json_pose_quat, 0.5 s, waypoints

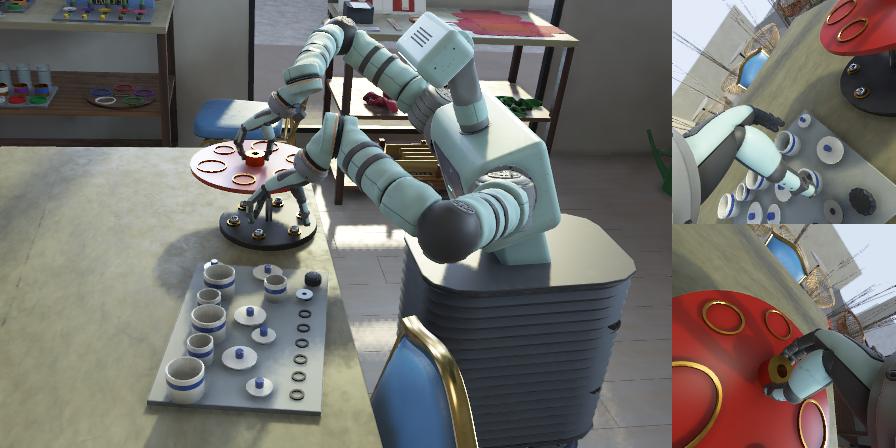R 583 -158 136, 0 -1 -100, 99 -17 0, 35, tips 13 16 104, 17 64 105, 3 63 105. L 558 168 150, 0 0 -100, -97 26 0, 81, tips 12 10 103, 18 -88 105, 3 -90 106. Base. Camera 675 1303 765, -17 -86 -48, -99 16 7
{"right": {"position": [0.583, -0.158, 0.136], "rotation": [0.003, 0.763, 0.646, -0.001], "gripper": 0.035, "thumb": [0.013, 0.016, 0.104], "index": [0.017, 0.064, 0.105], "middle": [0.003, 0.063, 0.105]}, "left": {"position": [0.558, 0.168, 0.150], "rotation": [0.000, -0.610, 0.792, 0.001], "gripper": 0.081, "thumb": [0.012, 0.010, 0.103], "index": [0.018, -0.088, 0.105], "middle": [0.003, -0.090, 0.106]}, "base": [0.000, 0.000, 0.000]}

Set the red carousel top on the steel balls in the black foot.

{"right": {"position": [0.561, -0.077, 0.135], "rotation": [0.002, 0.780, 0.626, -0.003], "gripper": 0.021, "thumb": [0.015, 0.043, 0.096], "index": [0.017, 0.047, 0.101], "middle": [0.003, 0.054, 0.103]}, "left": {"position": [0.557, 0.168, 0.150], "index": [0.018, -0.089, 0.104], "middle": [0.003, -0.089, 0.105]}}
